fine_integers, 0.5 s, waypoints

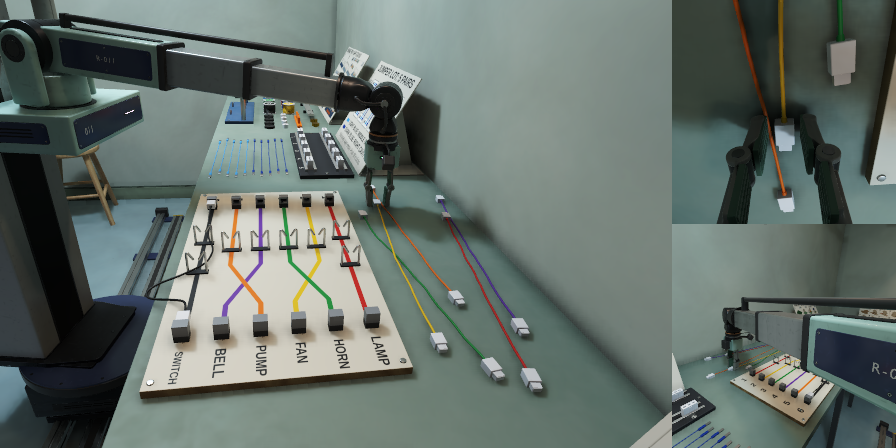R 836 -109 21, 0 0 -100, -99 -13 0, 28. Camera 760 -1053 415, -2 90 -44, 100 4 4
83596,-10898,2068,-23566,20741,-23,2799

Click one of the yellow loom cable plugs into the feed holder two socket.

83269,-11120,2722,-23613,20690,-20,0
